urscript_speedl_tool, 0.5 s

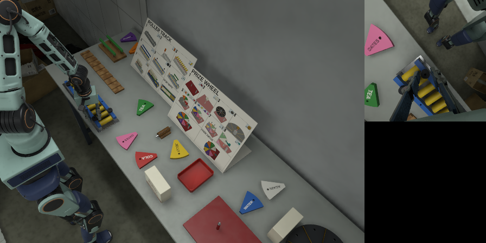R -416 1148 871, 0 100 0, -97 0 -26, 34. Base. Camera 1223, 1 80 59, 100 -1 0

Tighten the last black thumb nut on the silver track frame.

speedl(in_tool([0.000, -0.002, 0.000, 0.00, 0.01, -2.22]), a=5)
rq_move(193)
set_base([0.000, 0.000, 0.000])
